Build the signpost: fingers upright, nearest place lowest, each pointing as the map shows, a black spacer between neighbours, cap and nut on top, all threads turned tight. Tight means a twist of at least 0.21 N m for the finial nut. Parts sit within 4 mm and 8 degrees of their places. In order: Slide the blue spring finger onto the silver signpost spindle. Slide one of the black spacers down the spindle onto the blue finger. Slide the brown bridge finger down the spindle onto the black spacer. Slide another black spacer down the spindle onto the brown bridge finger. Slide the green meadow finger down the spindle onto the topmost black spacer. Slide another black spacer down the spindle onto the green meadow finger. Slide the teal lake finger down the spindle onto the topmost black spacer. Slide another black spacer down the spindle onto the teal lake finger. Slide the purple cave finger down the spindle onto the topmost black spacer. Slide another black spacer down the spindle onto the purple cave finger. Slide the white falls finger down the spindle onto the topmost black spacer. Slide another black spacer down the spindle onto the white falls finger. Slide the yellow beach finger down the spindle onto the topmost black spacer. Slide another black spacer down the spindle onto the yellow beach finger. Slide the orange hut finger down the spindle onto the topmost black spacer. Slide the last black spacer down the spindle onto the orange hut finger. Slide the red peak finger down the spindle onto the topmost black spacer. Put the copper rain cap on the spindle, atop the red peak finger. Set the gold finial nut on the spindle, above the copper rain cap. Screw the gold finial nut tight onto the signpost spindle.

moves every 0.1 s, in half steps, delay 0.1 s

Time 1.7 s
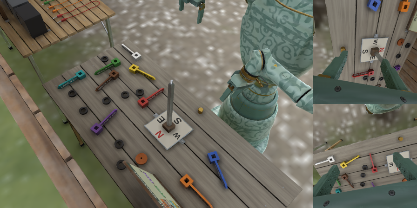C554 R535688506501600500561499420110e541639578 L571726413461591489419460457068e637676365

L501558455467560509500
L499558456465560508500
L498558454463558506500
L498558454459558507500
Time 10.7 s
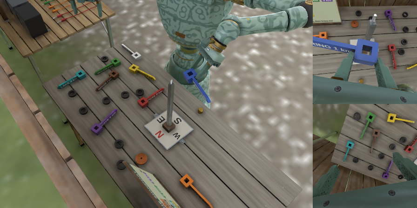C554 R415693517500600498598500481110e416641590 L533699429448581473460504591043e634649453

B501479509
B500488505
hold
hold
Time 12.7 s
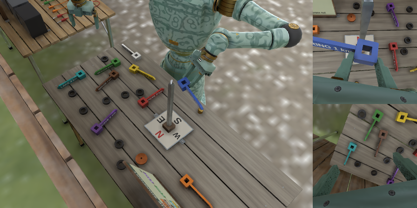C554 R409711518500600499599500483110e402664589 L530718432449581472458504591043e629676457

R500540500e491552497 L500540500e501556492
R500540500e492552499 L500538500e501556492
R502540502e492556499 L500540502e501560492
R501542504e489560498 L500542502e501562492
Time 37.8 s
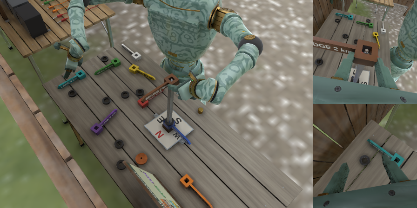C554 R383749478447584510502489599068e405687543 L514701417447556563577501564043e586675439

R492598501491508532500 L500566502e509522494
R494592499491508530500 L500592502
R498570498492506524500 L500606500
R498546500495502517500 L500614500
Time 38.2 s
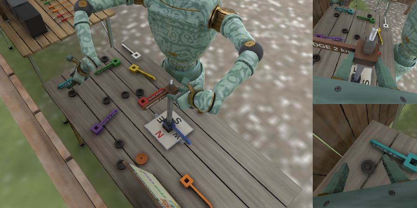C554 R381769478430571509509496599068e406698537 L514718417447556563577501564043e588681438

R498520502 L502612500
R500506502 L502612502e491548493
L500614502e485550494
Re501494496 L500612500e479556495
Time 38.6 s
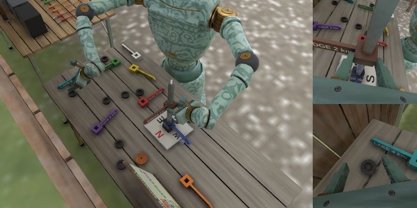C554 R381773478426567508510498599068e408702535 L514743416447556563577501564043e587693436

L500608500e478558500
L500596502e476556500
L500572502e480544503
L500544500500500500525e485528505
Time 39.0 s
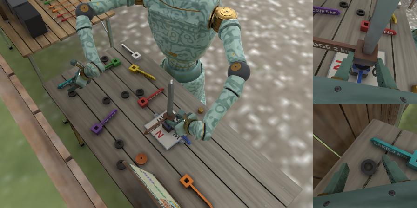C554 R381773478426567508510498600068e408701535 L514766416447556563577501564043e582706435

L502518500
hold
L500500502
hold
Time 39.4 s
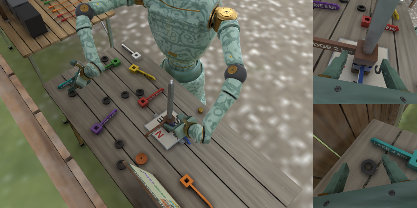C554 R381773478426567508510498600068e408701535 L514770416447556563577501564068e580710436

hold
hold
R487518504 L512486486
R474540504 L524474472
R476560504 L531466465502498500500
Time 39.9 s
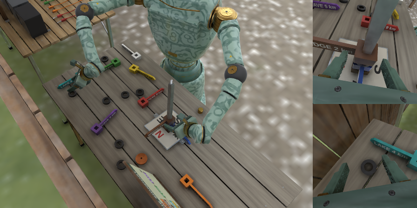C554 R380775478426567509510498600068e408702535 L515769415447556563577501564068e580709436

R486568502498500500500 L536460462504492499500
R494556501 L541454467514476498500
R498536502 L543450479524460498500
R502516502 L551456490529454501500
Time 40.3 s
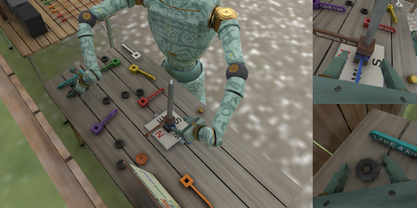C554 R376788479426567509510498599068e410711533 L522761407441553561571497571068e583707435

R502504502500500500460 L554460493529456503500
R502500500500500500460 L545474491526466500500e566488518
R500500500500500500460 L531486489520478497500
R500500500500500500490 L515494493512488498500
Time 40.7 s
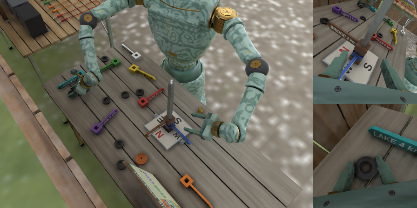C554 R376791479426567509510499599044e410712533 L533753405424541550546480587068e602704439

R500500502500500500490
R500500502500500500490
hold
hold
hold
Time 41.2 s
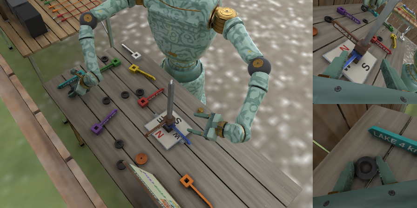C554 R376791479426567509510498599044e410712533 L535752404421539548541475588068e604704439

hold
R500476500
R502446500
R508412497500498498500e484442515
R515392493500494498500
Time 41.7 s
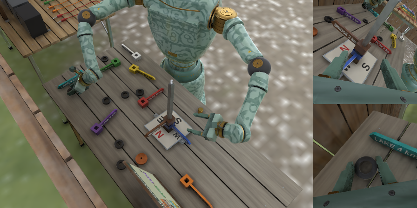C554 R376783478426567508510499600044e409709534 L535752404421539548541475588068e604704439

R532386485501486496500
R548388474503478491500
R563394465502470489500
R575404461502464489500
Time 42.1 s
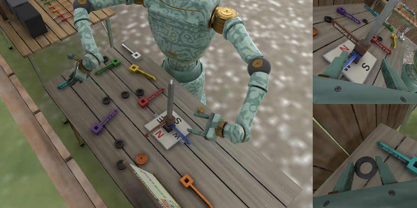C554 R385759473429571499496498600044e406695539 L535752404421539548541475588068e604704439

R582412456502460488500
R590416453502456488500e510454498
R592418454504452487500
R594420454504450489500
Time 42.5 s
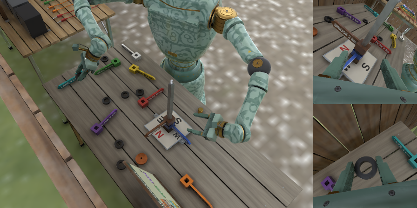C554 R403740463440577479465498594044e407684540 L535752404421539548541475588068e603704439

R592422454503450491500
R592422456501450492500
R596420458499450494500
R596420458499452496500
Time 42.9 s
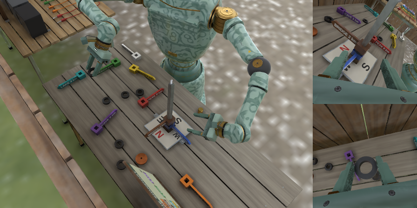C554 R423723453457581461433500574044e410678537 L535752404421539548541475588068e603704439

R598424457500454498500
R600426457496456499500
R603430459494458499500
R605432458494460501500
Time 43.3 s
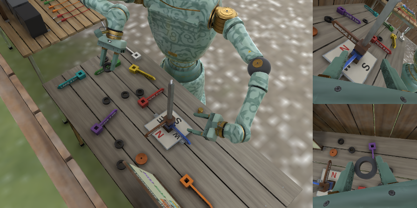C554 R445706444474581448412502547044e416672531 L535752404421539548541475588068e603704439

R607434458492462501500
R609438458490466502500e556478458
R611442457488468502500
R614444455488468502500
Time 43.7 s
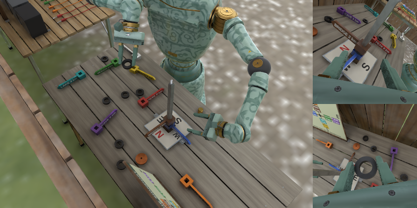C554 R469692434489578438402502521044e427668522 L535752404421539548541475588068e604704439

R614450455488470502500
R614458455486470502500
R614474455486472502500
R609494458486474500500
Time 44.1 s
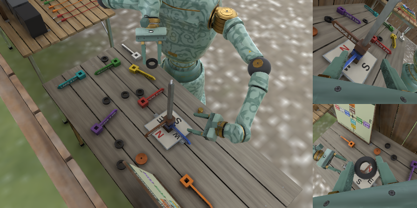C554 R494682424503572431400501497044e443666512 L535752404421539548541475588068e604704439

R582524468488482500500
R553550479492488499500e517526483
R525560492e496528490
R506556499
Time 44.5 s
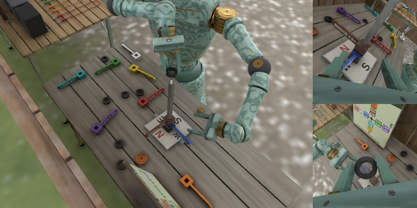C554 R510689417511568427401500484044e454671506 L535752404421539548541475588068e604704439

R498550500500500500500
R498540502
R500524502
hold
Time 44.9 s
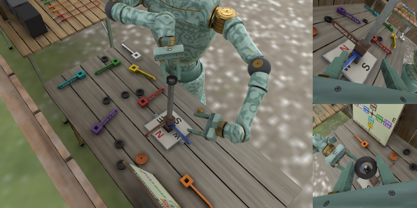C554 R510699417512567427401500484044e451677504 L535752404421539548541475588068e604704439

hold
hold
R498516502
R498536502
R500558500
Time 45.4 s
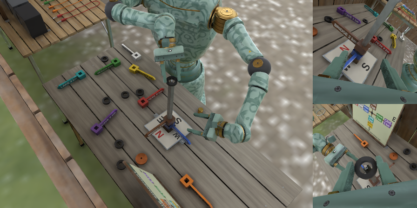C554 R510701417512568427401500484044e451678504 L535752404421539548541475588068e604704439

R500576502
R500594502
R500606502
R500612502
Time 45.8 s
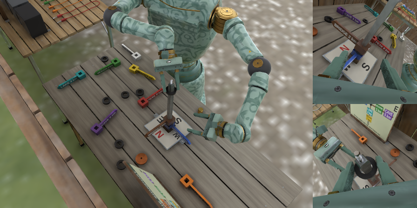C554 R510717417511567427401500484044e448687503 L535752404421539548541475588068e604704439

R500612502
R500614502
R500612502
R500606502
